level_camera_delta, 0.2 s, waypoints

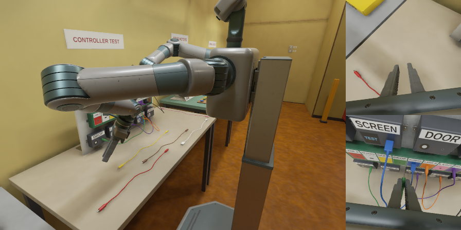R -248 311 1036, -44 87 23, 48 0 88, 9. L -302 463 690, -48 86 -15, -31 -1 95, 23. Base. Camera 564, 0 35 94, 100 -1 0

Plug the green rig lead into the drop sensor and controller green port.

R479523501500500500491 L518514424500466500500 B500500500
